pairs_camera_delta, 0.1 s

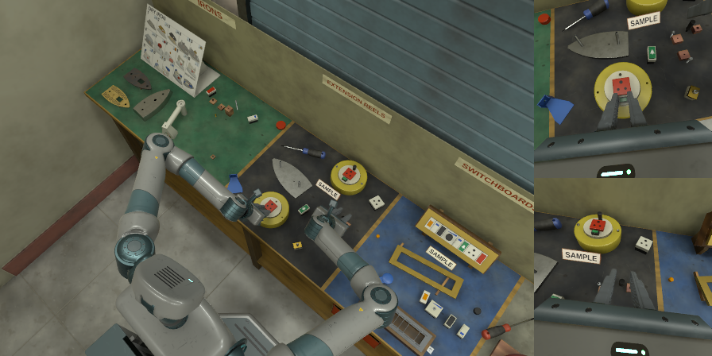R 301 141 1721, 51 -12 85, 74 57 -36, 32. L -9 129 1748, 41 9 91, 70 61 -38, 21. Camera 1657, -6 -48 -88

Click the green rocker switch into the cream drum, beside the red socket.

R: position x=+1 y=+0 z=+1 | L: position x=+0 y=-1 z=-2 rotation rx=-0.7 ry=+0.0 rz=+0.6 grip=-21
